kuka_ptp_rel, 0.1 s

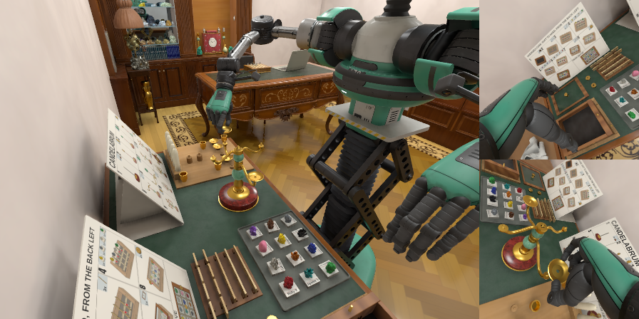R joints 101 63 -113 110 93 -38 -6, 471 -172 216, -1 0 -100, 64 77 0, 25, tips 16 19 107, 17 74 107, 6 45 63, -11 43 56, -22 42 51. L joints 121 107 -109 123 76 -66 18, 395 430 315, 0 1 -100, -100 0 0, 96, tips 15 12 123, 21 -106 124, 4 -106 125, -13 -107 122, -28 -104 102. Torso joints 341. Base. Camera 734 544 579, -34 -77 -53, -91 41 0

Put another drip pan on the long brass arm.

R: PTP_REL {A1 -1.27, A2 -0.30, A3 -0.41, A4 -0.42, A5 -0.91, A6 1.30, A7 0.02}
R: GRIP(10.1)
L: PTP_REL {A1 -0.01, A2 -0.06, A3 -0.02, A4 -0.04, A5 0.00, A6 0.02, A7 0.02}
